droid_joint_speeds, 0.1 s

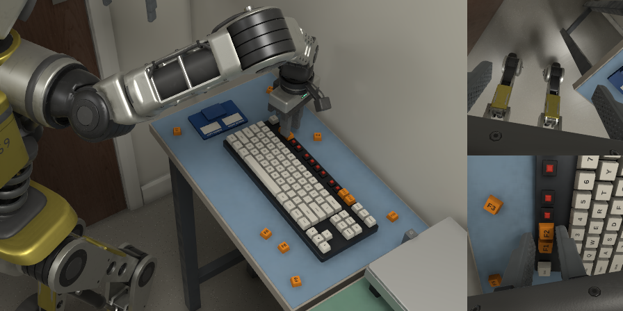R joints -33 131 -2 103 -55 48 113, 391 -417 53, -1 1 -100, -98 21 1, 24. L joints 102 13 -82 92 103 -101 80, 404 -3 206, 0 0 -100, 0 -100 0, 110. Torso joints 389. Base. Camera -493 -780 1025, 58 33 -75, 50 -87 0

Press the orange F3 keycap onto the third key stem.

[-0.03, -0.24, 0.25, 0.02, -0.39, 0.30, -1.80, 0.78, 0.00, 0.01, 0.00, 0.00, 0.00, 0.00, -0.01, 0.00, 0.000, 0.000, 0.000, 0.00]
